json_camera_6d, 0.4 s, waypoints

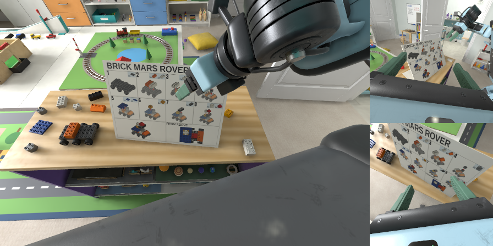R 29 -87 343, -35 11 93, 79 -50 36, 86. L -397 -8 254, 83 -42 37, 55 74 -39, 110. Base. Camera 545, 0 -57 -82
{"right": {"position": [0.029, -0.087, 0.343], "rotation": [-0.504, -0.858, -0.094, 0.788, -0.502, 0.356], "gripper": 0.086}, "left": {"position": [-0.397, -0.008, 0.254], "rotation": [0.114, -0.526, -0.843, 0.546, 0.742, -0.390], "gripper": 0.110}, "base": [0.000, 0.000, 0.000]}

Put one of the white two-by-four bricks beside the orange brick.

{"right": {"position": [0.138, -0.013, 0.439], "rotation": [-0.767, -0.598, -0.234, 0.417, -0.741, 0.526], "gripper": 0.086}, "left": {"position": [-0.396, -0.008, 0.254], "rotation": [0.114, -0.527, -0.842, 0.545, 0.742, -0.390], "gripper": 0.110}, "base": [0.000, 0.000, 0.000]}
